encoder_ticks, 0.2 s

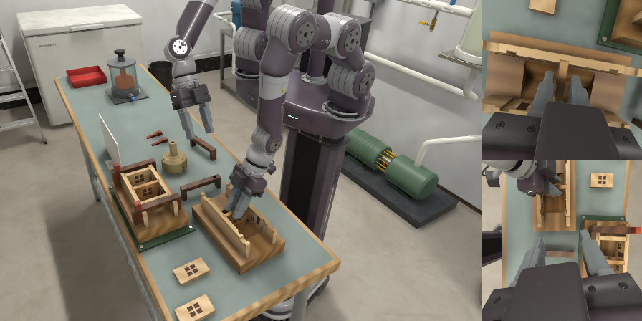R joints -8 -4 55 83 42 43 -111, 433 -38 272, 10 47 -88, 99 -6 8, 54. L joints -10 37 27 114 -1 -24 -1, 449 117 93, 43 -8 -90, -21 -98 -1, 26. Torso joints 829. Base. Camera 982 615 782, -60 -55 -58, -69 72 3
1962,2001,2678,2996,2520,2538,786,54,1930,2473,2360,3341,2041,1770,2036,26,829,0,0,2048

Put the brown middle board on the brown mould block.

1934,1987,2676,3021,2574,2509,884,36,1933,2448,2357,3361,2037,1779,2038,26,829,0,0,2048
